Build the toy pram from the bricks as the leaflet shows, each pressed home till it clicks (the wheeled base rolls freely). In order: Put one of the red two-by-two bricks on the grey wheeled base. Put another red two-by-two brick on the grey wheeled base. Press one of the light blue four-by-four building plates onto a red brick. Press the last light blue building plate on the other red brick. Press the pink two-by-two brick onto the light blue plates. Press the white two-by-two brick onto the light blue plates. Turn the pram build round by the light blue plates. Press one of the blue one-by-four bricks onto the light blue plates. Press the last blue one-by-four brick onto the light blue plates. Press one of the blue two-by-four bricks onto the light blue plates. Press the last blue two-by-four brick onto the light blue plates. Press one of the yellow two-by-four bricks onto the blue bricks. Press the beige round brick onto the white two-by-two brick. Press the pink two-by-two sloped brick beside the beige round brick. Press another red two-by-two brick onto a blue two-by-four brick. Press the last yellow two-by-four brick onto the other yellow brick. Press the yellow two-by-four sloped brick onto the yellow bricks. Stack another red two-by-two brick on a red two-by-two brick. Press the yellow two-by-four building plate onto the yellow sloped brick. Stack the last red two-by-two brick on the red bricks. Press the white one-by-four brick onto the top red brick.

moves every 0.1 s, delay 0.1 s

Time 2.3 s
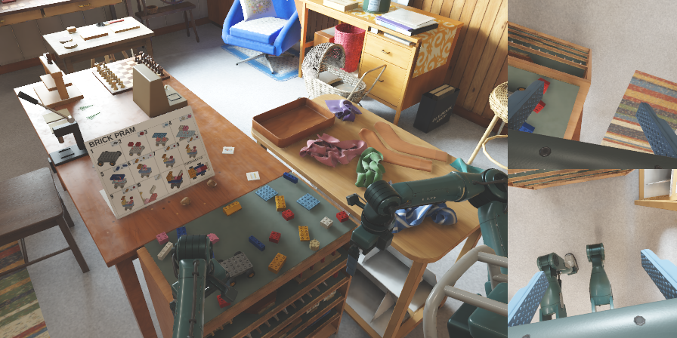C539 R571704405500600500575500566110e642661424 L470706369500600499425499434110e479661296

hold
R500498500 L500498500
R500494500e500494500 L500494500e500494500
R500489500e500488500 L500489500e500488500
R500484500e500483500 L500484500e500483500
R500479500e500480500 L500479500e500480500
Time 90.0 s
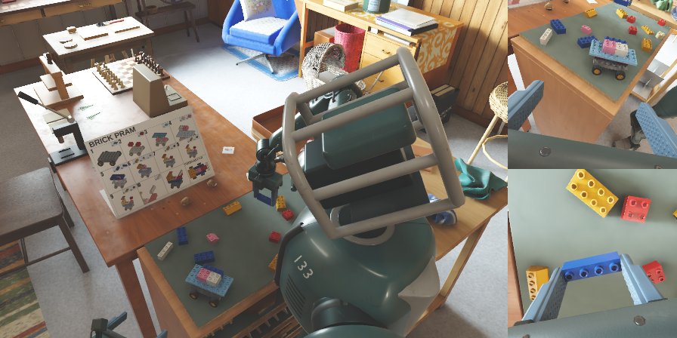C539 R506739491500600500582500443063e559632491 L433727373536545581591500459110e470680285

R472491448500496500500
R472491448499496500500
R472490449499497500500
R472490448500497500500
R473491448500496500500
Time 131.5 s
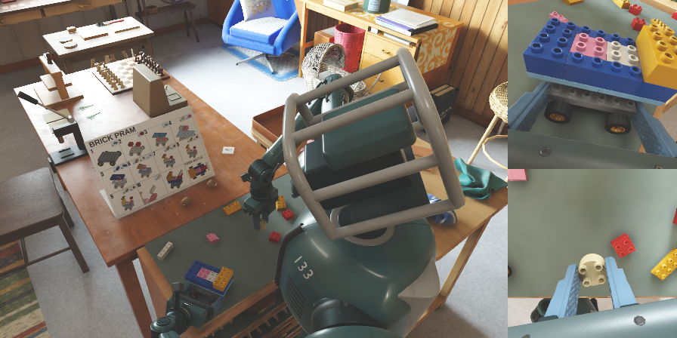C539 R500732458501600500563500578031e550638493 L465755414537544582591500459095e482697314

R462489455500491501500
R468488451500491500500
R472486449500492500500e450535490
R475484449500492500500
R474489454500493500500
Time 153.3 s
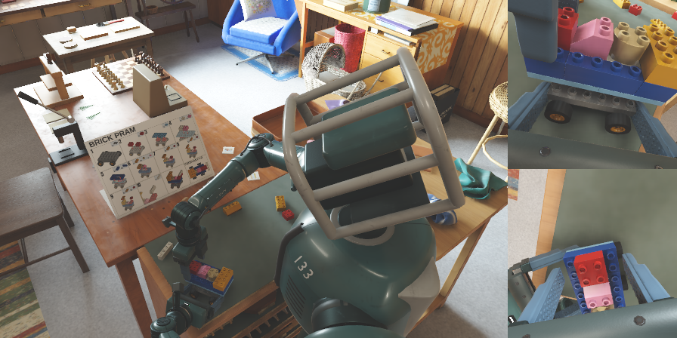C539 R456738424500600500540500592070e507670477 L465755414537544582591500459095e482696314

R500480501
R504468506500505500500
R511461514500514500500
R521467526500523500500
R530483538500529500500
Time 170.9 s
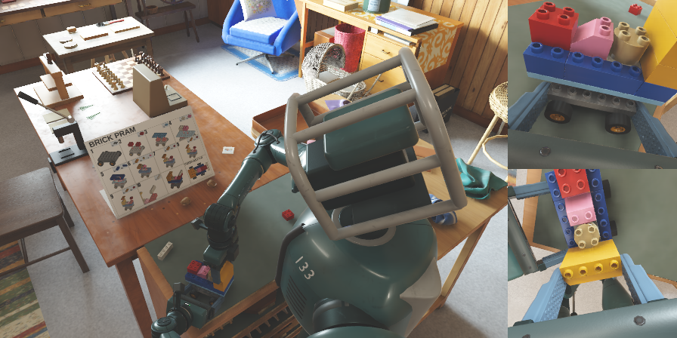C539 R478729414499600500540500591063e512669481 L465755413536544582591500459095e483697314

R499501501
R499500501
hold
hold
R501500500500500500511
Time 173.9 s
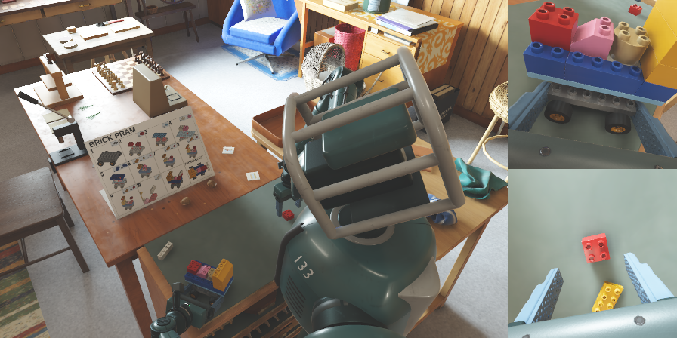C539 R531751494500600500584500554074e560626490 L465755414537544582591500459095e483696314

R500506501
hold
R500501500
hold
hold
R500506500500500500469
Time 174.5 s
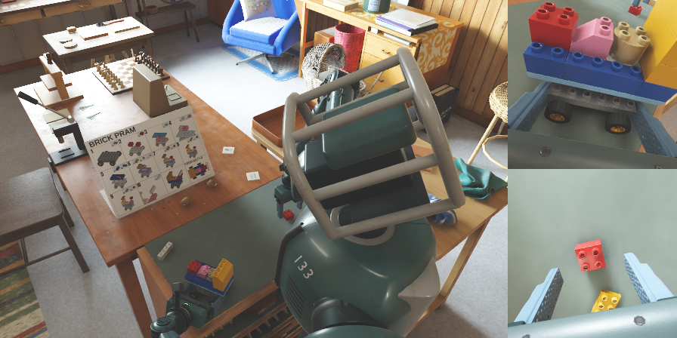C539 R531752493500600500584500554074e559627490 L465755414537544582591500459095e483696314

R499512500
R499514500
R500511500
R500506500
hold
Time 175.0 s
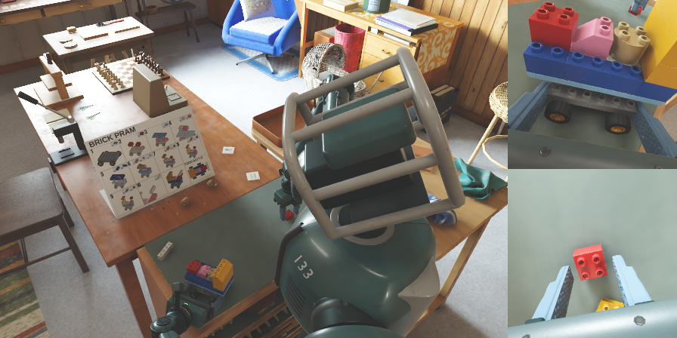C539 R531757493500600500584500554043e556631491 L465755414537544582591500459095e483696314

hold
R499500500500500500479
hold
hold
R500500500
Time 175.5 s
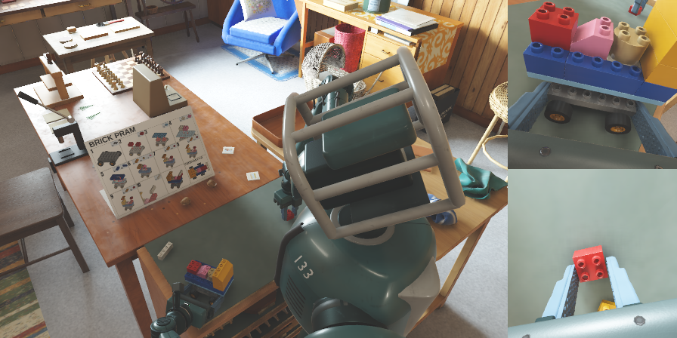C539 R531757493500600500584500554031e556631491 L465755414537544582591500459095e483696314

R500498499
R497488497500499500500
R491477493e514486495
R480474482500496500500
R468477471500494500500
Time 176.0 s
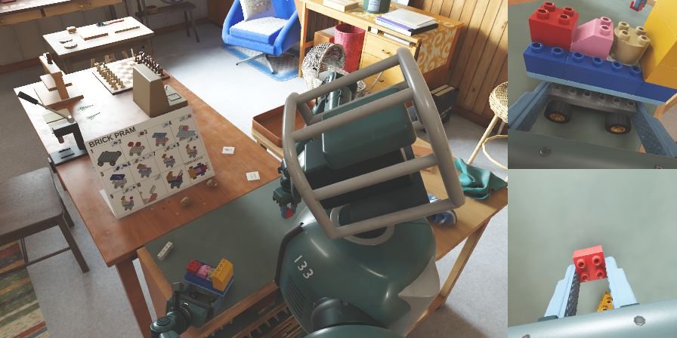C539 R527749489500600500582500557031e560627490 L465755414537544582591500459095e482697314

R461482466500492500500
R458485464500491500500
R457486463500491500500
R457487462500491500500
R457487462500490500500
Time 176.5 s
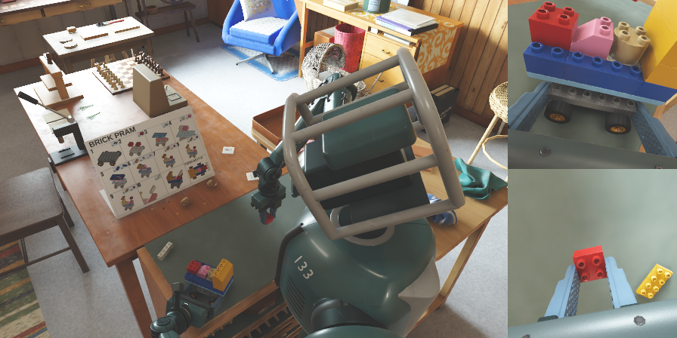C539 R504740469500600500572500569031e554634492 L465755414537544582591500459095e482697314

R457487463499490500500
R457486463499490500500
R458486463500490500500
R457486462500489500500
R457487463500490500500e454526492
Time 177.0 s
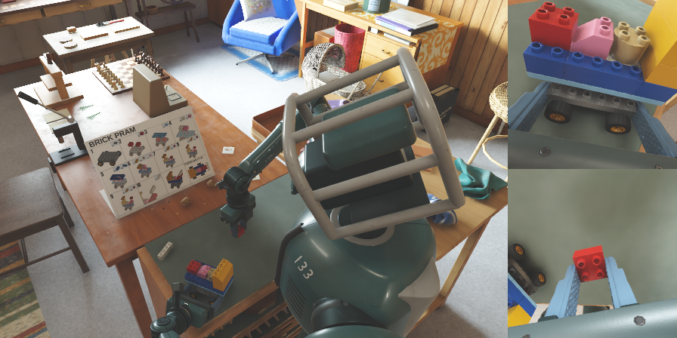C539 R483733451500600500559500581031e536650492 L465755414537544582591500459095e482697314

R457487463500491500500
R457486463500491501500
R460488464500492501500
R463492468500493500500
R472503475500495500500
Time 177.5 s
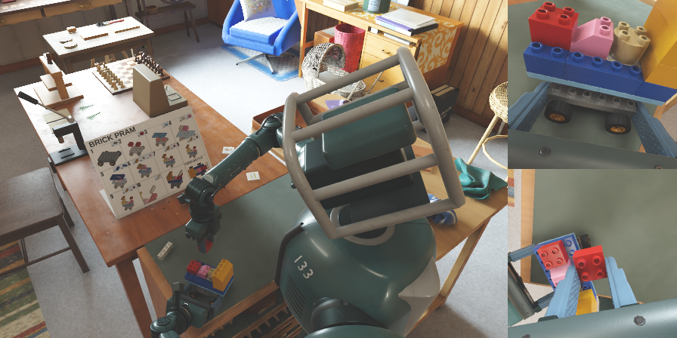C539 R461726431500600500545500590031e510661483 L465755414537544582591500459095e483696314

R481512484500497500500
R491513493
R497510498
hold
hold
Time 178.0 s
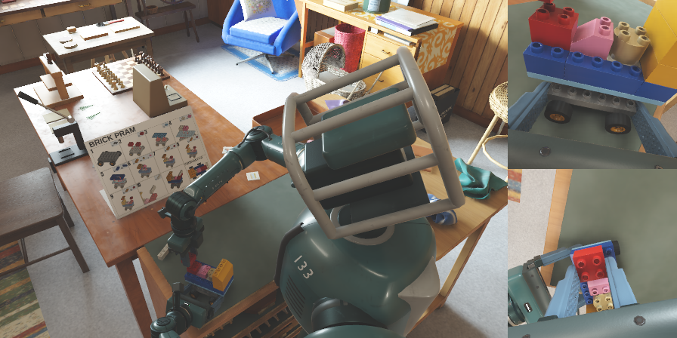C539 R454731425500600500541500591031e505665478 L465755414537544582591500459095e483696314

hold
R500502500
R500504500500499500500
R500505500
R499505501
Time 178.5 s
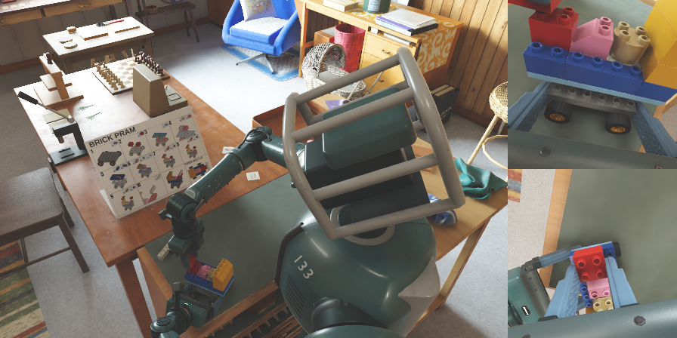C539 R454732425500600500540500592031e505665478 L465755414537544582591500459095e483696314

hold
hold
R501503500
R501505500
R501506500
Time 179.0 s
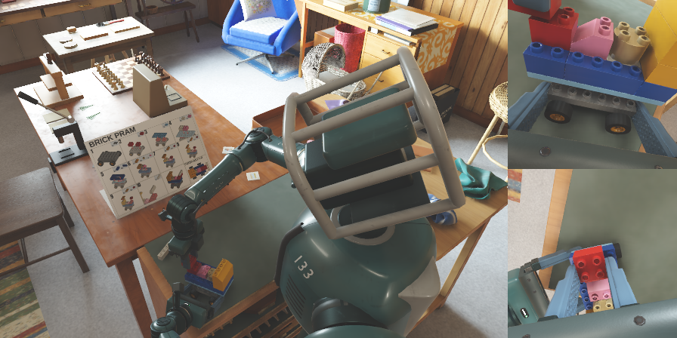C539 R454733425500600500540500592031e505666478 L465755414537544582591500459095e483696314

R501506500
hold
hold
R501503501
R500502501
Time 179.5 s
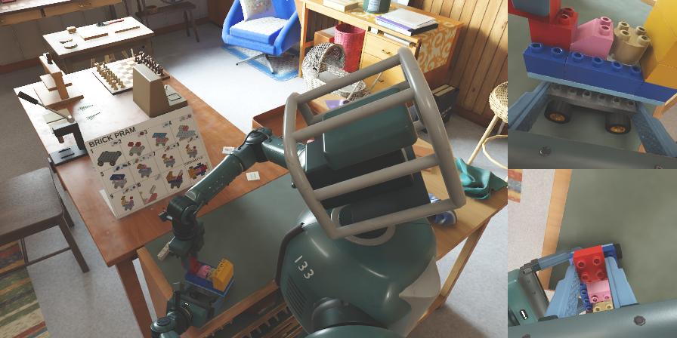C539 R454733425500600500540500592031e505666478 L465755414537544582591500459095e483696314

R500501501
hold
hold
R501501500500500500540
R501501500500500500540
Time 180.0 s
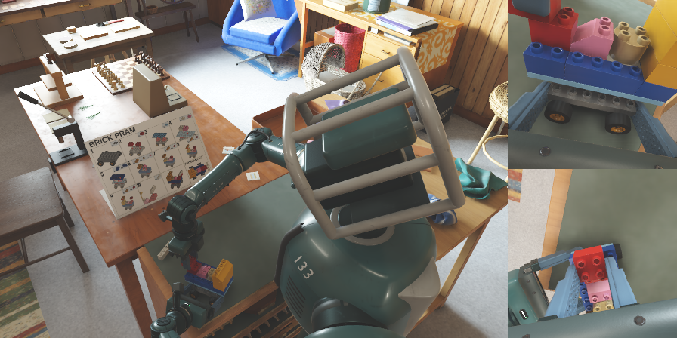C539 R454734425500600500540500592035e505666478 L465755414537544582591500459095e483696314

R500501500500500500540
R499500500
hold
hold
hold
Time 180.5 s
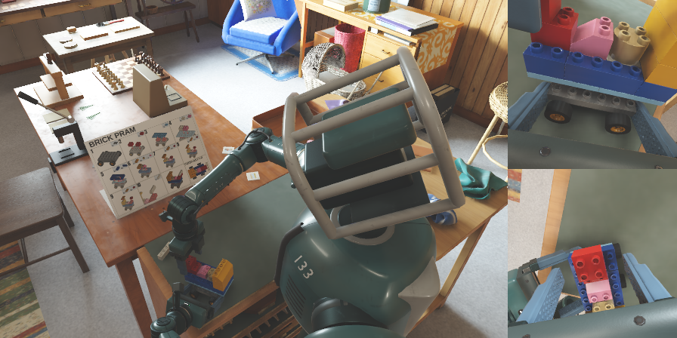C539 R454734425500600500540500592075e505666478 L465755414537544582591500459095e483696314

hold
R500493500
R500480501
R507470505500506500500
R520466511500515500500
